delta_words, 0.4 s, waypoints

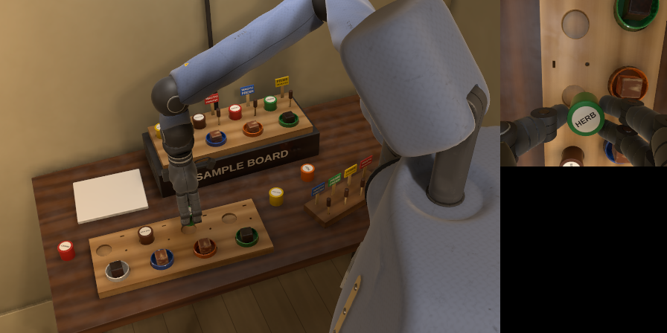R -206 1192 1174, 0 100 -1, 28 -1 -96, 31, tips 0 -27 177, 15 27 178, -15 26 179. Base. Camera 1298, -2 66 75, 100 4 0

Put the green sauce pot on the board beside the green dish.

R right 65 down 8 away 31 ccw 26 close 15t500505499i500497499m500495499 B500500500
